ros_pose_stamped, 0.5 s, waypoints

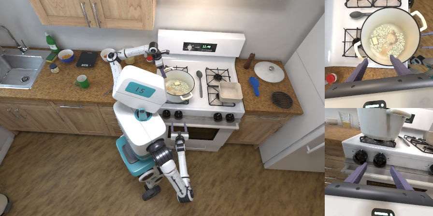R 368 15 888, 51 79 -34, 84 -54 0, 88. L 440 361 1125, 28 -13 -95, -43 -91 0, 84. Base. Camera -154 -531 2216, 31 46 -83, 85 -52 2
right_pose: {position: {x: 0.3682, y: 0.0150, z: 0.8878}, orientation: {x: -0.719, y: -0.393, z: -0.503, w: 0.274}}
right_gripper: {position: 0.0882}
left_pose: {position: {x: 0.4395, y: 0.3613, z: 1.1247}, orientation: {x: 0.964, y: -0.215, z: 0.154, w: 0.032}}
left_gripper: {position: 0.0840}
base: {forward: 0.0000, left: 0.0000, turn_left: 0.000}

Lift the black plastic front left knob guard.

right_pose: {position: {x: 0.3666, y: 0.0142, z: 0.8766}, orientation: {x: -0.704, y: -0.366, z: -0.538, w: 0.284}}
left_pose: {position: {x: 0.4398, y: 0.3616, z: 1.1243}, orientation: {x: 0.964, y: -0.215, z: 0.153, w: 0.032}}
base: {forward: -0.0001, left: 0.0000, turn_left: 0.000}
